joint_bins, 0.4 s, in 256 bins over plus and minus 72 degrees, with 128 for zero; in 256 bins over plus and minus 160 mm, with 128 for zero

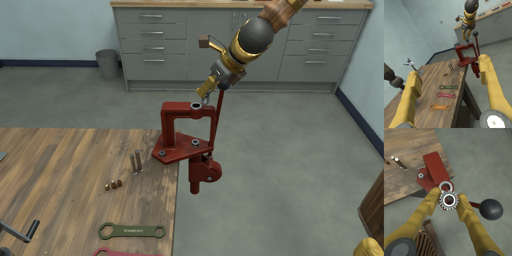R joints 162 24 -8 120 88 28 97, 471 -432 245, 46 -34 -82, -60 -80 0, 26. L joints 141 69 40 142 83 -10 4, 378 91 365, 39 -92 -7, -91 -37 -19, 100. Torso joints 471. Camera 502 197 620, 1 -77 -63, -100 -2 0

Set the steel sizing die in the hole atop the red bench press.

125 129 128 125 128 127 127 0 128 128 128 128 128 128 128 255 128
